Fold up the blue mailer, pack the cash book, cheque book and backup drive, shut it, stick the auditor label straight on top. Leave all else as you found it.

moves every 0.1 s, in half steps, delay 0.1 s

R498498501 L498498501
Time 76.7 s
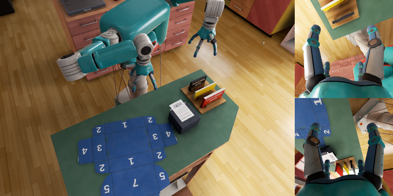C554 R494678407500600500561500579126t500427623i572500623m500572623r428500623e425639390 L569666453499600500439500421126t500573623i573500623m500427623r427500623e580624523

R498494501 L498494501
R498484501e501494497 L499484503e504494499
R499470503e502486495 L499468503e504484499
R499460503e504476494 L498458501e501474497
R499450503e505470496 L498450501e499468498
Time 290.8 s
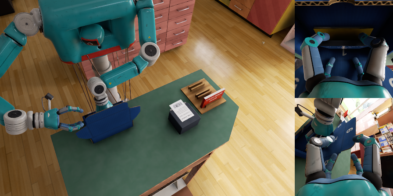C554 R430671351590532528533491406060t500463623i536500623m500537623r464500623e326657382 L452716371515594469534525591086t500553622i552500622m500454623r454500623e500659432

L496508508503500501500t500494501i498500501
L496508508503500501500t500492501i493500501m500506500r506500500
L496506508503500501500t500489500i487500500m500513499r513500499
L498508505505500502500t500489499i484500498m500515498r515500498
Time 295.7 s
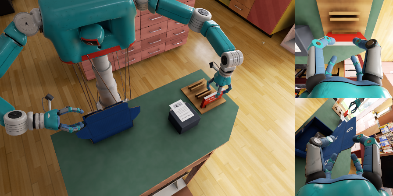C554 R431672350590533528533492406060t500463623i536500623m500537623r464500623e327657382 L588698408500600500527500596060t500537623i536500623m500463623r463500623e564642477

hold
L499518503t500495500i495500500m500505500r505500500
L497536503
L496548501t500495500m500505500r505500500
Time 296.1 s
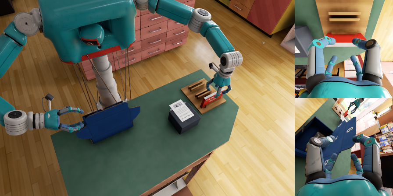C554 R431672351590533528533491406060t500463623i536500623m500537623r464500623e326657382 L588701409500600500527500596056t500534623i534500623m500465623r465500623e564642477

L498546501t500495500i496500500m500505500r505500500
L499536503t500495500i496500500m500505500r505500500
L499522503t500495500i496500500m500505500r505500500
Lt500495500i496500500m500505500r505500500
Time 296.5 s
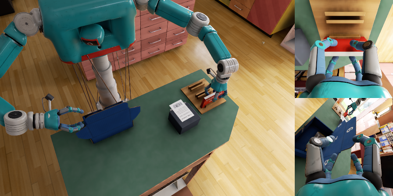C554 R431672351590533528533491406060t500463623i536500623m500537623r464500623e326657382 L588710409500600500527500596043t500528623i529500623m500471623r471500623e563647476

Lt500495500i496500500m500505500r505500500
Lt500495500i496500500m500505500r505500500
Lt500495500i496500500m500505500r505500500
Lt500495500i496500500m500505500r505500500
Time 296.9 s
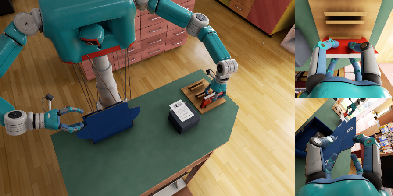C554 R431672351590533528533491406060t500463623i536500623m500537623r464500623e326657382 L588711409500600500527500596032t500522623i525500623m500477623r477500623e563648476

L500498500t500495500i496500500m500505500r505500500
Lt500495500i496500500m500505500r505500500
Lt500499500i496500500m500505500r505500500
Lt500501500i496500501m500501500r501500500
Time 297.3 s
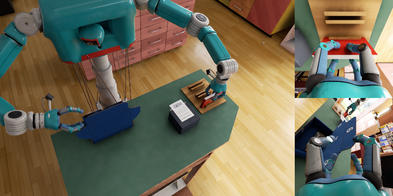C554 R431672351590533528533491406060t500463623i536500623m500537623r464500623e326657382 L588711409500600500527500596022t500517624i521500623m500482624r482500624e563648476

Li496500500
Lt500498499i499500500m500502499r502500499
Lt500491496i491500496m500512495r512500495
L499494503t500485493i483500491m500520490r521500490
L499484503t500482490i477500486m500525485r525500485
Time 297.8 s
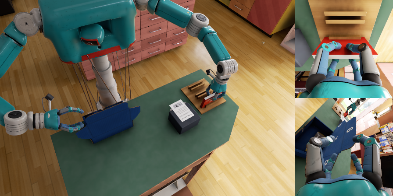C554 R431672351590533528533491406060t500463623i536500623m500537623r464500623e326657382 L588711409500600500527500596019t500517623i517500623m500484623r484500623e562648476

L501466502t500485492i481500489m500520488r520500488
L500444500t500488494i485500492m500516491r516500491
L496424499
L480402492t500487493i483500491m500518490r518500490
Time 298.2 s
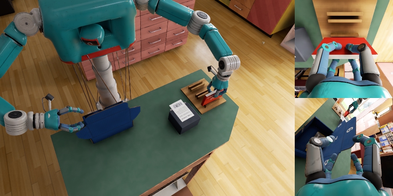C554 R431672351590533528533491406060t500463623i536500623m500537623r464500623e326657382 L588703409500600500527500596018t500516623i516500622m500485623r485500623e563645477

L457396485t500485492i481500489m500520488r521500488
L421426485497500499500t500483491i478500487m500522486r523500486
L389472490495500498500
L375498494495502498500e502510512
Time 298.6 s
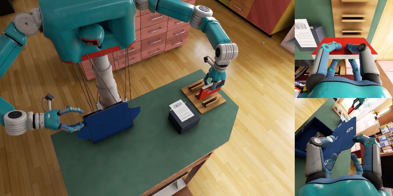C554 R431672350590533528533491406060t500463623i536500623m500537623r464500623e326657382 L575686406501600499527501596017t500516623i516500622m500485622r485500623e565638477

L371500494493502498500
L368500493493500498500
L370500492492500496500
L372498491492500496500
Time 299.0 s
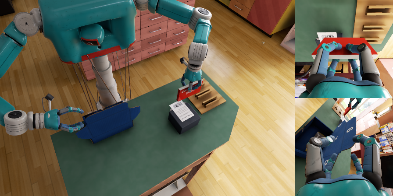C554 R431672351590533528533491406060t500463623i536500623m500537623r464500623e327657382 L548687404504600494528505596017t500516623i516500622m500485622r485500623e565641478

L372498491493500498500
L371498494493502498500
L370498492492502496500
L374500484490500495500
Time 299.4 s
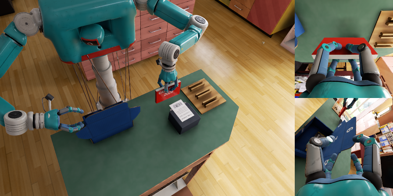C554 R431672351590533528533491406060t500463623i536500623m500537623r464500623e327657382 L520687402506599488529510595017t500516623i516500622m500485622r485500623e559646468

L375502475487500494500
L378504466482502491500
L381506456477504489500
L382506454475502488500
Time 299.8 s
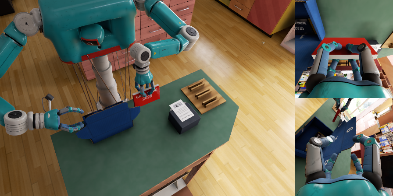C554 R431672350590533528533491406060t500463623i536500623m500537623r464500623e326657382 L494689395512597477531519593017t500516623i516500622m500485622r485500623e547650452

L382506452475502488500
L380506453475502488500
L382508452476502487500e394494444
L389514448485502493500e391492453
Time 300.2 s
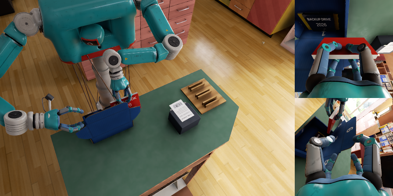C554 R431672350590533528533491406060t500463623i536500623m500537623r464500623e326657382 L468691384520589459534532588017t500516623i516500622m500485622r485500623e526652437

L401520447
L440514468
L480504490
hold
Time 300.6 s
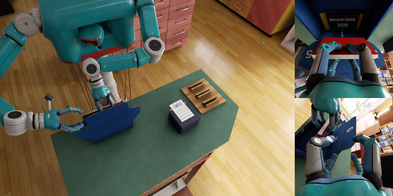C554 R430672350590533528533491406060t500463623i536500623m500537623r464500623e326657382 L451695375522587455536535586017t500516623i516500622m500485622r485500623e505651429

hold
hold
hold
L499510490
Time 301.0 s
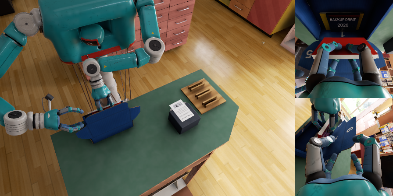C554 R431672350590533528533491406060t500463623i536500623m500537623r464500623e326657382 L451695375522587455536535586017t500516623i516500622m500485622r485500623e505651429

L497528480499502498500
L497542480
L502548487
L506542492
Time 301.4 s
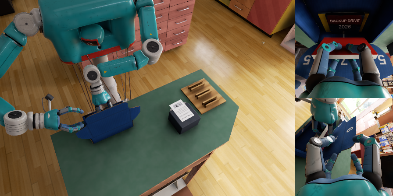C554 R431672350590533528533491406060t500463623i536500623m500537623r464500623e326657382 L451702371522587455537535586017t500516623i516500622m500485622r485500623e503653430

R501496502 L504528494
L501514497i478501486m500521487r522501486
hold
hold
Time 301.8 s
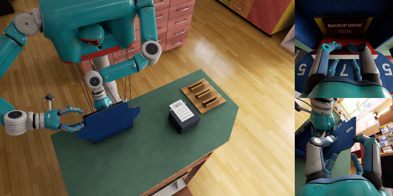C554 R431672350590533528533491406060t500463623i536500623m500537623r464500623e327657382 L452708370522587455537535586017t500516623i516500622m500485622r485500623e502656431

hold
L499498503503500501500t500491496i488501494m500511495r512501494
L499500503505500502500t500499500i499500500m500501500r501500500
L497500503506500504500t500501500i501500500m500499500r499500500
L498500505508500504500t500503500i502500500m500498500r498500500
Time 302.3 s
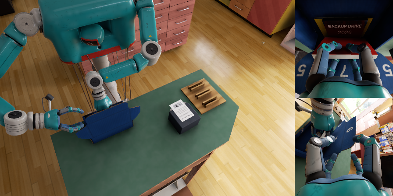C554 R431672350590533528533491406060t500463623i536500623m500537623r464500623e327657382 L452708370521588457536534587020t500517624i518500623m500484623r484500623e502657431

L499500504508500504500t500503499i503500499m500497499r497500499
L499500503508500504500t500507500i508500500m500491500r491500500
L499502503508500504500t500517499i518500500m500481500r481500500
L498504505508500506500t500523499i525500500m500476500r476500500
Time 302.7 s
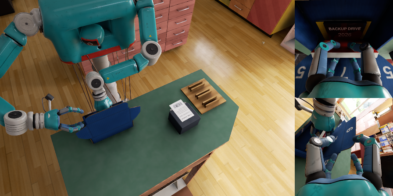C554 R431672350590533528533491406060t500463623i536500623m500537623r464500623e327657382 L451709371518591462535530589032t500523623i523500623m500478623r478500623e502657431

L496504508510500505500t500523500i526500500m500476500r476500500
L498504507510500505500t500518500i516500500
L496506508508500504500t500512499i507500500
L498508507t500507499i501500500m500496500
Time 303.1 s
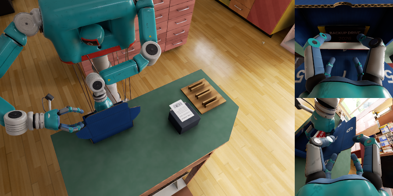C554 R431672350590533528533491406060t500463623i536500623m500537623r464500623e327657382 L451711372515594469534525591084t500550623i549500623m500454623r453500623e501657431

L496510508503500501500t500502500
L496510508503500501500t500496501
L496510508503500501500
L496510508503500501500t500496500
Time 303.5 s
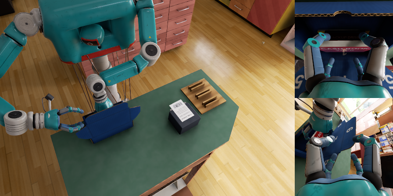C554 R431672350590533528533491406060t500463623i536500623m500537623r464500623e327657382 L450714373514595471534523591088t500552623i550500623m500451623r451500623e501659432

L496512508505500502500t500497500
L496512508505500502500t500497500
L498512505505500502500
L498512505508500504500
